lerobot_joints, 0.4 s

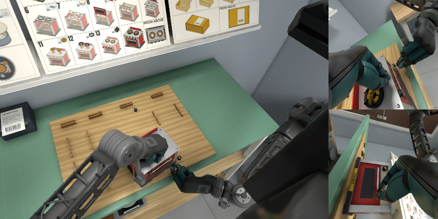R joints 34 44 -113 123 -78 -65 44, 301 -22 93, 95 4 -30, 6 94 32, 3, tips 14 32 125, 16 57 127, 7 44 68, -10 42 60. L joints 38 47 -64 126 65 -59 -17, 350 32 141, 1 -5 -100, -11 99 -5, 0, tips 15 -42 123, 23 -48 125, 6 -49 124, -10 -42 58. Torso joints 540. Base. Camera 113 222 798, 48 -39 -79, -55 -83 9
{"right_j1.pos": 34.0, "right_j2.pos": 44.4, "right_j3.pos": -113.4, "right_j4.pos": 123.2, "right_j5.pos": -78.1, "right_j6.pos": -65.3, "right_j7.pos": 44.5, "right_grip.pos": 3, "right_thumb_x.pos": 14.4, "right_thumb_y.pos": 32.0, "right_thumb_z.pos": 125.3, "right_index_x.pos": 15.8, "right_index_y.pos": 56.8, "right_index_z.pos": 126.7, "right_middle_x.pos": 6.7, "right_middle_y.pos": 43.7, "right_middle_z.pos": 67.8, "right_ring_x.pos": -10.2, "right_ring_y.pos": 41.7, "right_ring_z.pos": 60.3, "left_j1.pos": 38.4, "left_j2.pos": 46.5, "left_j3.pos": -63.5, "left_j4.pos": 126.3, "left_j5.pos": 65.5, "left_j6.pos": -58.9, "left_j7.pos": -17.1, "left_grip.pos": 0, "left_thumb_x.pos": 15.4, "left_thumb_y.pos": -41.6, "left_thumb_z.pos": 123.4, "left_index_x.pos": 23.3, "left_index_y.pos": -48.4, "left_index_z.pos": 125.0, "left_middle_x.pos": 6.0, "left_middle_y.pos": -48.8, "left_middle_z.pos": 124.5, "left_ring_x.pos": -9.9, "left_ring_y.pos": -42.5, "left_ring_z.pos": 57.7, "t1.pos": 539.9, "forward.pos": 0.0, "left.pos": 0.0, "turn_left.pos": 0.0}

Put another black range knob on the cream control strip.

{"right_j1.pos": 35.3, "right_j2.pos": 37.6, "right_j3.pos": -115.4, "right_j4.pos": 116.1, "right_j5.pos": -87.8, "right_j6.pos": -64.5, "right_j7.pos": 37.8, "right_grip.pos": 0, "right_thumb_x.pos": 15.4, "right_thumb_y.pos": 39.9, "right_thumb_z.pos": 123.4, "right_index_x.pos": 17.0, "right_index_y.pos": 48.8, "right_index_z.pos": 123.5, "right_middle_x.pos": 6.7, "right_middle_y.pos": 43.7, "right_middle_z.pos": 67.9, "right_ring_x.pos": -10.2, "right_ring_y.pos": 41.7, "right_ring_z.pos": 59.5, "left_j1.pos": 37.3, "left_j2.pos": 46.3, "left_j3.pos": -64.4, "left_j4.pos": 125.2, "left_j5.pos": 64.4, "left_j6.pos": -57.5, "left_j7.pos": -17.9, "left_grip.pos": 0, "left_thumb_x.pos": 15.4, "left_thumb_y.pos": -47.2, "left_thumb_z.pos": 121.5, "left_index_x.pos": 23.4, "left_index_y.pos": -47.2, "left_index_z.pos": 123.9, "left_middle_x.pos": 5.7, "left_middle_y.pos": -46.7, "left_middle_z.pos": 123.4, "left_ring_x.pos": -9.9, "left_ring_y.pos": -42.3, "left_ring_z.pos": 58.0, "t1.pos": 539.1, "forward.pos": 0.1, "left.pos": 0.1, "turn_left.pos": 0.0}
